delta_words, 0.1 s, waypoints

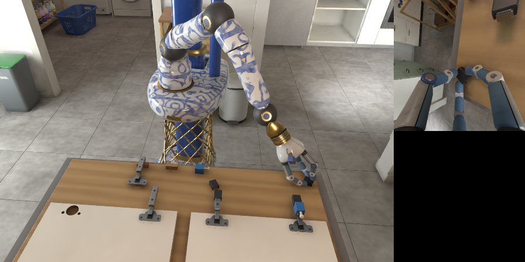R 358 717 656, 58 71 -40, -58 71 40, 22, tips 0 -13 147, 19 10 147, -20 11 147. Base. Camera 1549, 0 62 78, 100 0 0

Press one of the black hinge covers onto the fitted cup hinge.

R right 0 tipaway 0 close 4t500507500i500500500m500500500 B501500500
